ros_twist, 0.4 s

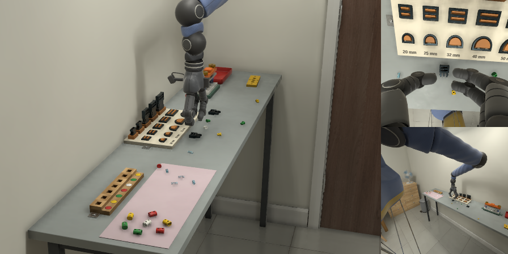R 709 -554 52, -1 0 -100, -70 -72 1, 30, tips 0 -27 159, 15 25 160, -15 25 160. Base. Camera 1591 1065 722, -44 -83 -35, -88 47 1

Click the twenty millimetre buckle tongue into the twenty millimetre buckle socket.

twist: {linear: {x: 0.003, y: -0.003, z: -0.007}, angular: {x: 0.00, y: 0.00, z: 0.00}}
gripper: {position: 0.030}
thumb: {thumb_x: 0.000, thumb_y: 0.000, thumb_z: 0.000}
index: {index_x: 0.000, index_y: 0.000, index_z: 0.000}
middle: {middle_x: 0.000, middle_y: 0.000, middle_z: 0.000}
cmd_vel: {linear: {x: 0.000, y: 0.000}, angular: {z: 0.000}}
